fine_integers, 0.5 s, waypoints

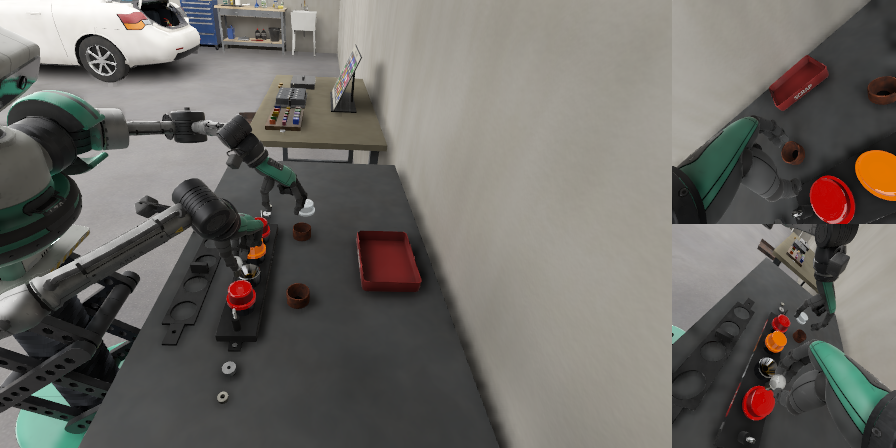R 526 -98 137, 1 0 -100, 15 99 0, 15, tips 13 32 124, 24 64 125, 6 61 125, -10 43 55, -22 42 50. L 591 138 108, 0 0 -100, -100 0 0, 58, tips 15 -10 124, 24 -83 125, 7 -83 125, -10 -40 66, -22 -39 59. Base. Camera 690 -605 596, 5 81 -58, 100 -2 5
52612,-9790,13697,2429,31269,12,1482,1328,3238,12401,2434,6375,12547,565,6066,12546,-1027,4293,5529,-2229,4173,5037,59144,13845,10828,22149,-22254,-21,5785,1468,-1021,12435,2352,-8267,12508,669,-8346,12536,-964,-3980,6565,-2166,-3907,5936,0,0,0

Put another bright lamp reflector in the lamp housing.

52938,-3996,10497,2436,31231,66,68,1828,6013,11200,2091,4465,11738,604,5170,12126,-1055,4347,5593,-2193,4171,5029,63405,25755,10828,22214,-22263,12,5782,1477,-1031,12437,2344,-8329,12511,673,-8346,12537,-969,-4040,6544,-2140,-3974,5906,14,75,-1
